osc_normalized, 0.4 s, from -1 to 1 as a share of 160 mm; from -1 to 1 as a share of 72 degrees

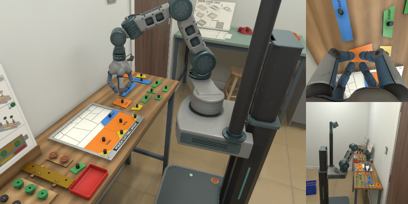R 483 -17 70, 0 0 -100, -49 87 0, 22, tips 0 -21 157, 21 0 158, 0 21 157, -21 0 158. Base. Camera 66 929 634, 22 -82 -53, -96 -27 3

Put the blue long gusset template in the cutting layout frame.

[0.039, -0.614, 0.001, 0.001, 0.000, -0.167, 0.72, 0.000, 0.000, 0.000, 0.000, 0.000, 0.000, 0.000, 0.000, 0.000, 0.000, 0.000, 0.000, 0.000, 0.000, 0.000]
